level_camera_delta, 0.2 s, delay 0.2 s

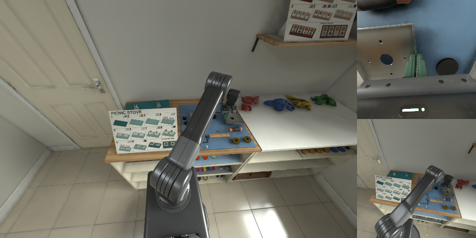R 388 710 702, -1 100 0, -100 -1 -6, 3. Base. Head -6 46. Camera 758, 0 72 69, 100 0 0

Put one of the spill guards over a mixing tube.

R501487500500500499497
